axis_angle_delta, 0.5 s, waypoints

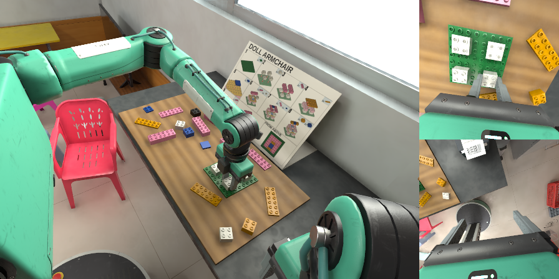R 441 -335 268, 0 0 -100, 0 -100 0, 110. L 568 31 37, 1 0 -100, 17 -98 0, 31. Base. Camera 288 -346 642, 34 64 -69, 92 -39 8

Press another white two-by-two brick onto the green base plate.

right position: 0.2 0.0 0.0; rotation: -0.99 0.14 0.08 0.1
left position: 0.0 0.1 0.0; rotation: 0.47 0.88 0.05 0.1; gripper: 4.3
base: 0.0 0.0 0.0
